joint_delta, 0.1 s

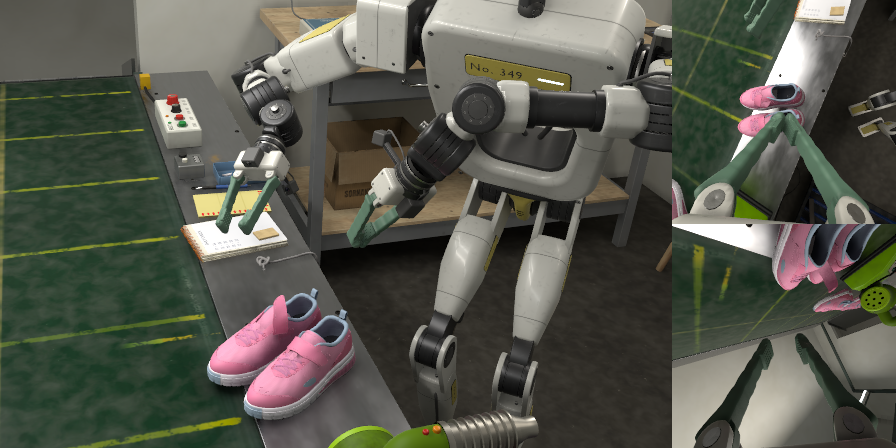R joints 22 60 1 137 -34 -46 99, 572 -384 224, 87 11 -48, 2 97 25, 36. L joints 131 7 -96 84 -53 18 -129, 580 -128 279, -2 -54 -84, -84 47 -28, 0. Torso joints 419. Camera 1743 372 1011, -79 -37 -49, -45 89 5

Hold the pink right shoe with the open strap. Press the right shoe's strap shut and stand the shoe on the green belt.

R566401401498528356405500 L430511512467551466537500
